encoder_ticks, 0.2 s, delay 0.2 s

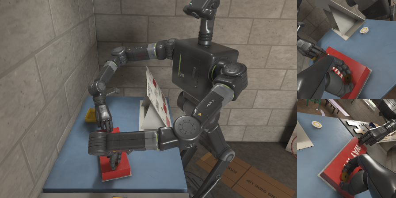R joints 74 43 -95 88 109 -48 -55, 456 -127 63, 0 0 -100, 6 100 0, 21, tips 15 28 125, 24 65 125, 6 64 126, -10 40 66, -21 39 60. L joints 66 18 -67 48 99 -93 -103, 506 119 64, 0 0 -100, 62 78 0, 22, tips 15 -27 125, 24 -64 125, 6 -64 125, -10 -40 66, -21 -39 59. Torso joints 386. Base. Camera 707 760 750, -42 -77 -49, -88 47 3
2889,2538,972,3053,3290,1498,1423,21,15,28,125,24,65,125,6,64,126,-10,40,66,-21,39,60,2796,2256,1290,2597,3173,985,881,22,15,-27,125,24,-64,125,6,-64,125,-10,-40,66,-21,-39,59,386,0,0,2048

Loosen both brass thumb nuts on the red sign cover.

2883,2425,1014,2873,3386,1221,1028,3,17,50,118,22,55,122,6,54,121,-10,40,63,-20,39,57,2720,2392,1327,2841,3129,1218,1282,4,17,-42,121,23,-58,123,6,-58,123,-10,-40,62,-20,-40,56,385,0,0,2048
